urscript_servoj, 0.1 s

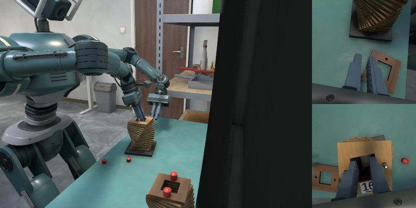R joints 98 -8 -105 99 -105 76 101, 365 131 932, 34 6 -94, 18 -98 0, 20. L joints 56 82 -81 106 -54 55 -85, 367 284 878, 2 -69 -72, -100 -5 2, 10. Torso joints 400. Base. Camera 720 -672 1281, -32 89 -31, 94 34 1
servoj([1.7059, -0.1479, -1.8266, 1.7266, -1.8408, 1.3340, 1.7588]) # right
rq_move(209) # right
servoj([0.9795, 1.4290, -1.4061, 1.8542, -0.9356, 0.9621, -1.4757]) # left
rq_move(231) # left
set_torso([0.400])
set_base([0.000, 0.000, 0.0000])

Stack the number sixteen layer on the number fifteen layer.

servoj([1.7036, -0.1481, -1.8292, 1.7265, -1.8438, 1.3319, 1.7598]) # right
rq_move(193) # right
servoj([0.9065, 1.4342, -1.4280, 1.8178, -0.8789, 1.0151, -1.7076]) # left
set_base([0.000, 0.000, -0.0004])
